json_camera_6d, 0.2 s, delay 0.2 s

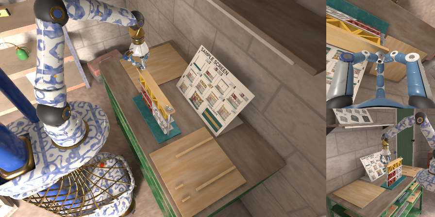R -114 -219 1061, 1 59 81, -38 -75 54, 11, tips 0 -15 132, 11 6 131, -11 6 132. Base. Camera 992, 0 -58 -81
{"arm": {"position": [-0.114, -0.219, 1.061], "rotation": [-0.925, 0.311, -0.219, -0.380, -0.748, 0.545], "gripper": 0.011, "thumb": [0.000, -0.015, 0.132], "index": [0.011, 0.006, 0.131], "middle": [-0.011, 0.006, 0.132]}, "base": [0.000, 0.000, 0.000]}

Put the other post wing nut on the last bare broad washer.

{"arm": {"position": [-0.113, -0.218, 1.063], "rotation": [-0.902, 0.353, -0.249, -0.432, -0.729, 0.531], "gripper": 0.000, "thumb": [0.000, -0.009, 0.129], "index": [0.006, 0.002, 0.128], "middle": [-0.005, 0.000, 0.127]}, "base": [0.000, 0.000, 0.000]}
